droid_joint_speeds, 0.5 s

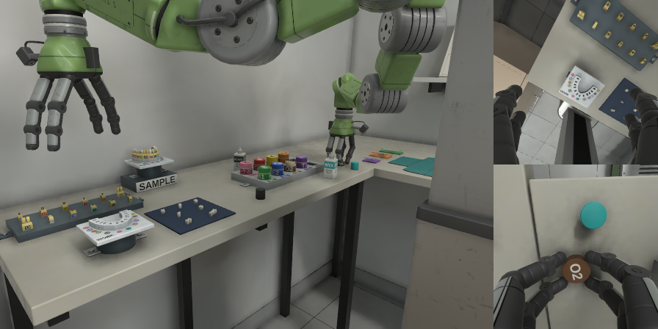R joints 44 12 12 74 139 120 5, 401 -505 16, 1 0 -100, 0 100 0, 22, tips 18 -19 146, 18 19 146, -18 19 146, -18 -19 146. L joints 26 -34 90 59 115 154 -150, 402 351 208, 0 0 -100, 52 -85 0, 126, tips 18 74 147, 18 -74 147, -18 -74 147, -18 74 147. Torso joints 831. Base. Camera -185 546 304, 68 -68 -26, -71 -71 1

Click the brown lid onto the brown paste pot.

[0.00, 0.00, 0.00, 0.00, 0.00, 0.00, 0.00, 0.99, 0.000, 0.012, -0.003, 0.000, -0.016, -0.004, 0.000, -0.017, -0.004, 0.000, 0.017, -0.004, 0.00, 0.00, 0.00, 0.00, 0.00, 0.00, 0.00, 0.00, 0.000, 0.000, 0.000, 0.000, 0.000, 0.000, 0.000, 0.000, 0.000, 0.000, 0.000, 0.000, 0.000, 0.000, 0.000, 0.000]
